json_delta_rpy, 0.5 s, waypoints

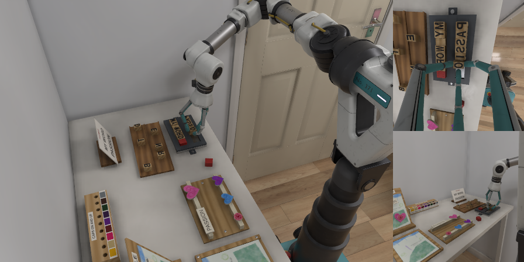R 374 -440 44, 17 -9 -98, -89 42 -19, 22, tips 0 -20 200, 17 11 200, -9 6 200. Base. Camera 655 490 892, -23 -72 -66, -95 30 0

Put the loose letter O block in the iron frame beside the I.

{"arm": {"position": {"x": -2.5, "y": -2.0, "z": -8.3}, "rotation": {"roll": -0.5, "pitch": 5.1, "yaw": 0.0}, "grip": 0.04, "thumb": {"thumb_x": 0.0, "thumb_y": 7.0, "thumb_z": -1.9}, "index": {"index_x": -7.3, "index_y": -9.6, "index_z": -3.3}, "middle": {"middle_x": -0.2, "middle_y": -0.5, "middle_z": -0.3}}}
